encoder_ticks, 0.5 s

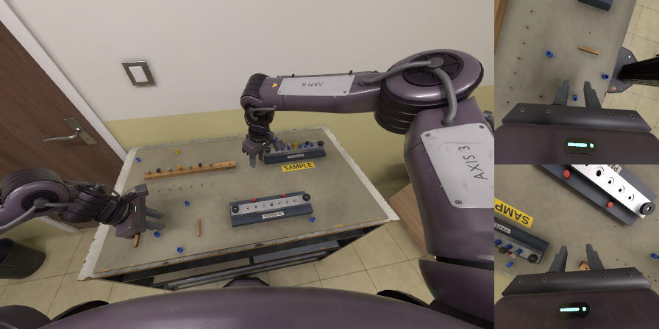R joints 109 10 -118 76 -71 24 112, 550 -51 147, 0 0 -100, -68 73 0, 36. L joints 125 99 -133 133 -67 2 -125, 340 272 105, 15 -36 -92, -94 -35 -2, 28. Torso joints 797. Base. Head -2 50. Camera 133 0 624, 64 -2 -77, -3 -100 0
3286,2164,708,2915,1243,2315,3326,36,3465,3174,531,3565,1283,2072,628,28,797,0,0,2048,2029,2614

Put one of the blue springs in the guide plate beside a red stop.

3285,2163,707,2912,1244,2316,3324,36,3255,3276,611,3483,1409,2125,448,28,797,0,0,2048,2030,2614
